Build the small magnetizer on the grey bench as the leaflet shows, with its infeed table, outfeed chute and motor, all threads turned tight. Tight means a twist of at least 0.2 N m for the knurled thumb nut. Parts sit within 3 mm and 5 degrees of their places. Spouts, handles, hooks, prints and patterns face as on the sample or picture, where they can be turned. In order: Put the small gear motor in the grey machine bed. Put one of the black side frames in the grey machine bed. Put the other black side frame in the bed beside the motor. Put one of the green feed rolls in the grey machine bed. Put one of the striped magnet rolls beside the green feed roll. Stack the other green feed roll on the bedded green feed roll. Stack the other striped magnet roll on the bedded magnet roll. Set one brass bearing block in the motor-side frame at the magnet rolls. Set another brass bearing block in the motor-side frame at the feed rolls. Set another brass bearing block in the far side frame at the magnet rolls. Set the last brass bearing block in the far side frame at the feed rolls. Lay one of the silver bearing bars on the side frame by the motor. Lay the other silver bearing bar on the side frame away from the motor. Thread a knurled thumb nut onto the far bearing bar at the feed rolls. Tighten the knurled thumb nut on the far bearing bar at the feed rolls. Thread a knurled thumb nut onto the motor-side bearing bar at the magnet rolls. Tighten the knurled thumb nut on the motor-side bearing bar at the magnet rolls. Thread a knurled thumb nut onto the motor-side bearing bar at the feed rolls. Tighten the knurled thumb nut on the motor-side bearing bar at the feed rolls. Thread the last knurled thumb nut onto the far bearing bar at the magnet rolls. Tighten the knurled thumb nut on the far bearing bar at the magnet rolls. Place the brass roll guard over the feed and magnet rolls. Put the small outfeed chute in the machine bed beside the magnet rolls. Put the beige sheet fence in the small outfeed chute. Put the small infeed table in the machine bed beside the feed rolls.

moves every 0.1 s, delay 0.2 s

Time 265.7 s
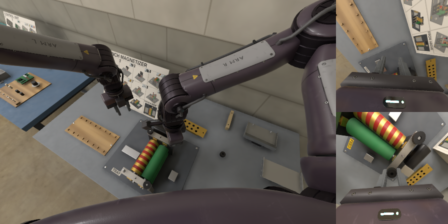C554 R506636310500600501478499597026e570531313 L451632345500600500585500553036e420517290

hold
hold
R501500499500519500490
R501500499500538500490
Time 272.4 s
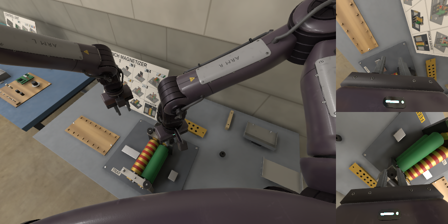C554 R505638309500600500406500466025e568530313 L451632345500600501585500553036e420517291

R500500502501554500500
R501500502501554500500e503510501
R501500502501554500500
R501500501501554500500
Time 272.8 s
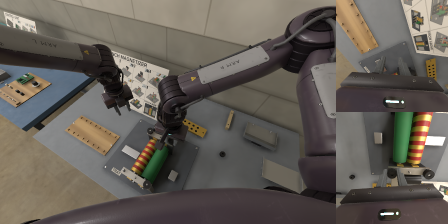C554 R505638310500600500411500545025e571536314 L451632345500600501585500553036e420517291

R501500501501554500500e503511502
R501500501501554499500e497499501
R501500501501554499500e496497500
R502500501501554499500
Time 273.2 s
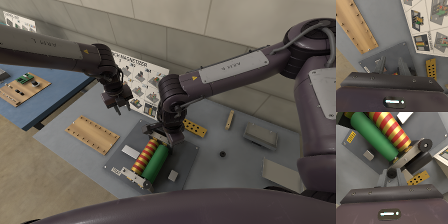C554 R505638309500600500471500596025e573540315 L451632345500600500585500553036e420517290

R502500500501554500500e500500500
R502500500501554500500e499498500
R501500500501553499500
R501500500501541499500
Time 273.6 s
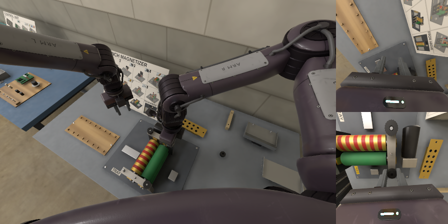C554 R505638310500600500550500587025e573539314 L451632345500600500585500553036e420517290

R501500500500520500500
hold
hold
hold
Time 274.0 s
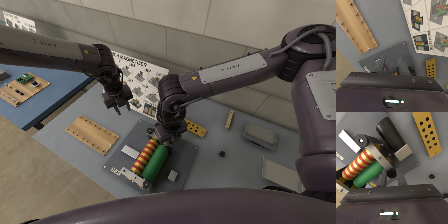C554 R505638310500600500588500547025e573542315 L451632345500600500585500553036e420517290

R501500499501500499511
hold
hold
hold
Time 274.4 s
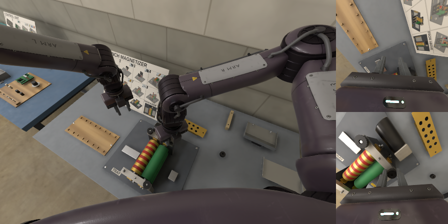C554 R505638310500600501589500545025e573542315 L451632345500600500585500553036e420517290

hold
hold
R500499499500488500500e499496500
R500499499500466500500
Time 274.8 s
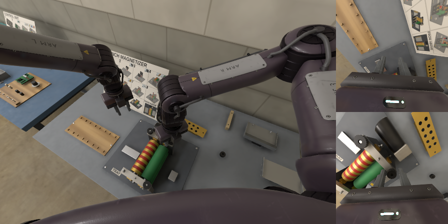C554 R505638310500600501589499545036e573542315 L451632345500600500585500553036e420517290

R500500499500452500500e496489499
R501500499500448500500
R500499499500447500500
R500499498500447499500e494489499
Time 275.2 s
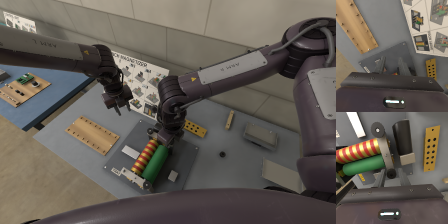C554 R505638310500600501554499584036e572539314 L451632345500600500585500553036e420517290

R501499499500447499500
R500499499500447500500e493486497
R500500499500447500500
R501499499500447500500
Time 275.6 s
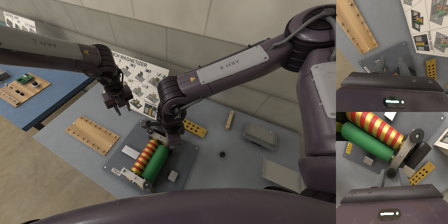C554 R505638310500600500476500597036e570534314 L451632345500600500585500553036e420517290

R501499499500447500500e494489497
R500500499500447500500
R500500499500447500500
R500499499500448500500e491487496
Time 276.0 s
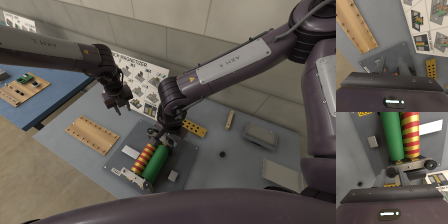C554 R505638310500600501413500550036e567528312 L451632345500600500585500553036e420516290

R501499499500447499500
R501499498500447500500
R500499498500447500500
R500499499500447500500e489487494
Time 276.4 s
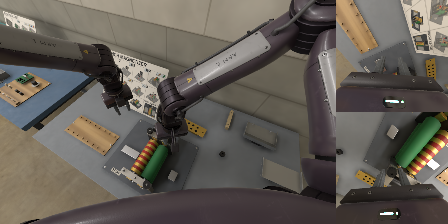C554 R505638310501600500404501472036e564522311 L451632345500600500585500553036e420517290

R501500500500447500500
R501499499500448500500
R500499499500448500500e497498499
R500500499500447500500
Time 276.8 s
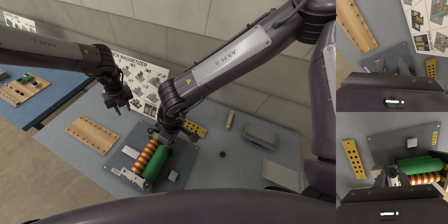C554 R505638310500600501454501411036e560517308 L451632345500600500585500553036e420516290

R501500499500447500500e500502501
R501499499500447500500
R500499499500459500500e500501501
R500499499500480500500
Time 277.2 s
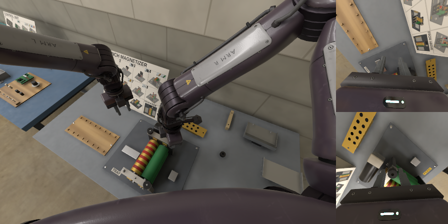C554 R505638310500600501532501405036e559515307 L451632345500600500585500553036e420517290

hold
hold
R501500499500501500464
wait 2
R500499499
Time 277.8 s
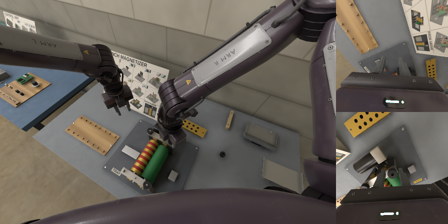C554 R505638310500600500557500418036e559515307 L451632345500600500585500553036e420517290

hold
hold
hold
hold
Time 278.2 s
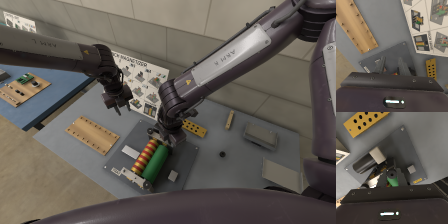C554 R505638310500600500556500417025e559516308 L451632345500600501585500553036e420517290

R500499500501512500500
R500499500501533500500
R500499500501548500500
R500499500501553500500
R499499500501554500500
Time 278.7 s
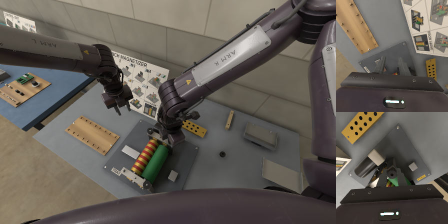C554 R505638310500600500536500407025e560517309 L451632345500600500585500553036e420517290

R499499500501554500500e508512505
R499499501501554500500
R500499501501554500500
R500499501501554500500e507512504
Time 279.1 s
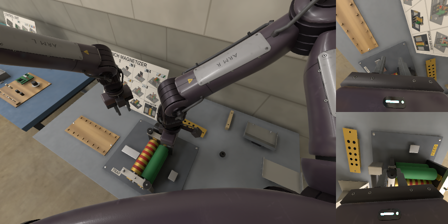C554 R505638309501600500458500409025e564523311 L451632345500600501585500553036e419517290

R500499501501554500500
R500499501501554500500
R500499501501554500500e506513503
R500499501501554500500
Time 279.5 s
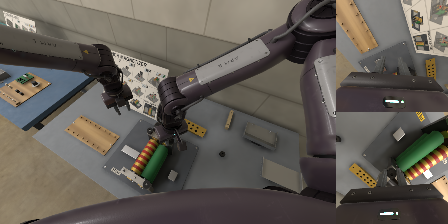C554 R505638309500600499405500468025e568529313 L451632345500600501585500553036e420517290

R500499501501554500500
R501499501501554499500e502510502
R501499501501554499500
R501499501501554499500
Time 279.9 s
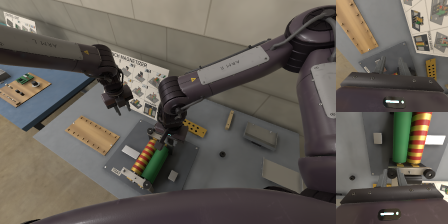C554 R505638309500600500412500547025e571535314 L451632345500600501585500553036e420517290

R501499501501554499500e503510502
R501499501501554499500e499503501
R501499501500554499500e498497500
R501499500500554500500
